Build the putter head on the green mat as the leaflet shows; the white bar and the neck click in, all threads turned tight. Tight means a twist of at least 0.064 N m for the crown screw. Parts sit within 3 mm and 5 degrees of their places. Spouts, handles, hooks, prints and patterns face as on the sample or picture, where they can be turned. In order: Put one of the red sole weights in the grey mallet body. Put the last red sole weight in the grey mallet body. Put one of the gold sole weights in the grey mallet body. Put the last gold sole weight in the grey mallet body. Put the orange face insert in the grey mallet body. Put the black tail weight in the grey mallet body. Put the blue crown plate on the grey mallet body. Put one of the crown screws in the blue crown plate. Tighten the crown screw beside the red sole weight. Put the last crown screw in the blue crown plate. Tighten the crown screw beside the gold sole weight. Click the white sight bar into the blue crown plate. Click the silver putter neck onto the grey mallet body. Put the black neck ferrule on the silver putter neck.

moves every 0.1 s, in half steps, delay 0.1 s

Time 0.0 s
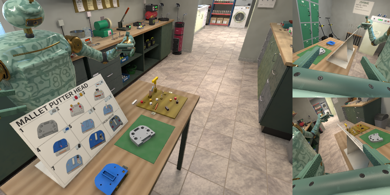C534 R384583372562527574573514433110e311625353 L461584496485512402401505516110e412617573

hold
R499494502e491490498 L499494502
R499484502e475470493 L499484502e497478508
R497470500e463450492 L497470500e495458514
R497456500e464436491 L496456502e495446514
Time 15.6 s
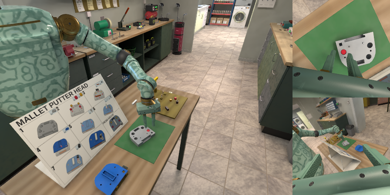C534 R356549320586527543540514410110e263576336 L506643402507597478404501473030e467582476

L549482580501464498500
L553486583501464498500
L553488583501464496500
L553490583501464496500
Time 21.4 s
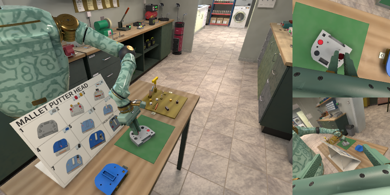C534 R356549320586527543540514410110e263576335 L489642385533593483454500411015e474573466

L497518500e497506498
hold
hold
hold
L502504501
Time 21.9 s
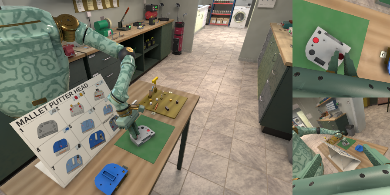C534 R356549320586527543540514410110e263576335 L488646385533593483454500411015e473574463

L500510503499500502500
L499510502
L499508502
L497510500
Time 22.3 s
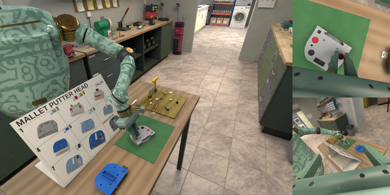C534 R356549320586527543540514410110e263576335 L488647385533593482454499411015e473575464

L500510500
L500506500
hold
hold
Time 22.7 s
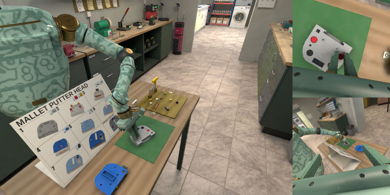C534 R356549320586527543540514410110e263576335 L488649385532593482454499411015e472576463

hold
L500498500500498500509
hold
hold
hold
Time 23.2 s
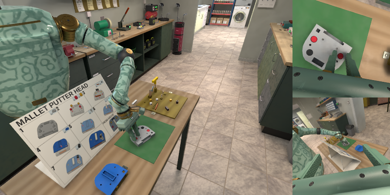C534 R356549320586527543540514410110e263576335 L488649385533593483454499411024e472576463

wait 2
L499486502
L501470506
L501456528500494500500
L500454556500486503500
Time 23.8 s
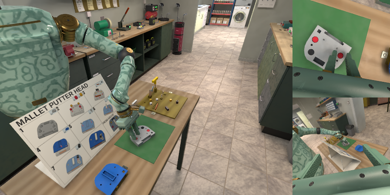C534 R356549320586527543540514410110e263576335 L488646385533593483454499411024e473574464

L500464586500478503500
L498480604502474504500
L500488613502472504500
L503490615502470504500
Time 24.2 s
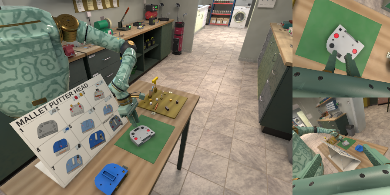C534 R356549320586527543540514410110e263576335 L488639401533593487467499406024e475568478

L509492617500468503500
L516496615500468503500
L522500613502470501500
L531502611502470501500
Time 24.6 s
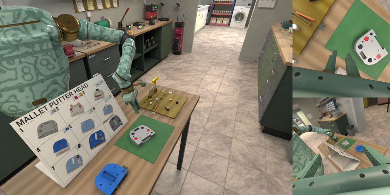C534 R356549320586527543540514410110e263576335 L489637425533594494489498401024e472558495

L538504609502470501500
L543508606502470501500
L548510602503470500500
L551512602501470498500
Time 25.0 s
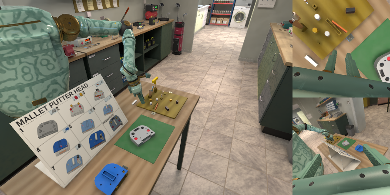C534 R356549320586527543540514410110e263576335 L497638448533595502511498401024e468547506

L550516596501472498500
L544520584501476498500
L527526553501484498500
L510530520
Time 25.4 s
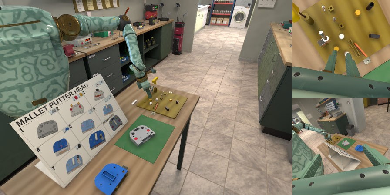C534 R356549320586527543540514410110e263576335 L507642468532594509531499405024e466541510

L500520503
hold
L498500499
hold
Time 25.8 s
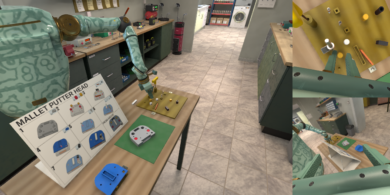C534 R356549320586527543540514410110e263576335 L508646471532594510533499406024e467543509

L500502500
L500510500
L500520500
L502522501
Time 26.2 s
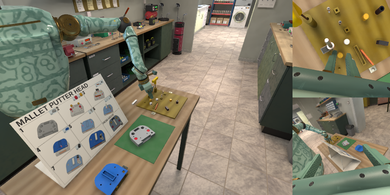C534 R356549320586527543540514410110e263576335 L508647471532594510533499406024e467543509

L502518501
L499512502
hold
hold
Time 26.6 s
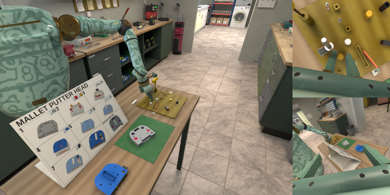C534 R356549320586527543540514410110e263576335 L509651471532594510533499406024e467546508

L500498500
L500498500501500498488
hold
hold
hold
